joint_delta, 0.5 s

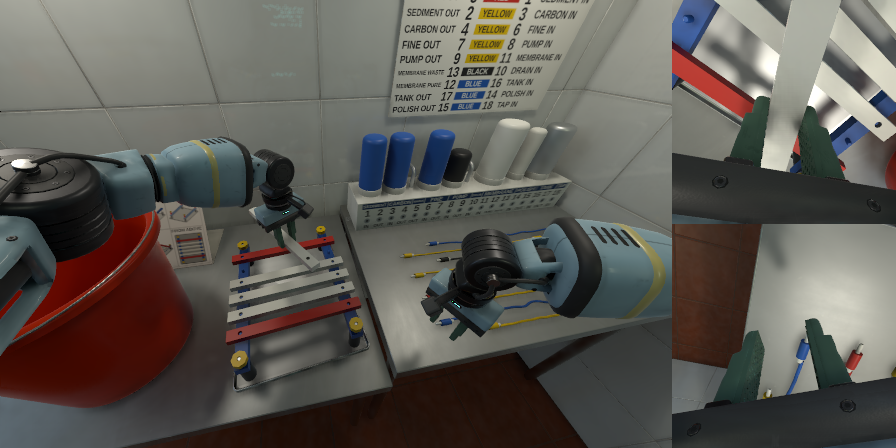R joints 115 53 -107 123 -97 77 -57, 404 -229 149, 0 0 -100, 79 61 0, 36. L joints 123 16 -116 63 110 -74 85, 616 134 192, 0 -1 -100, -68 73 0, 25. Torso joints 443. Base. Head 0 40. Camera 178 0 615, 77 0 -64, 0 -100 0

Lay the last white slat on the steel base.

L478478492466500510670490 B500500500
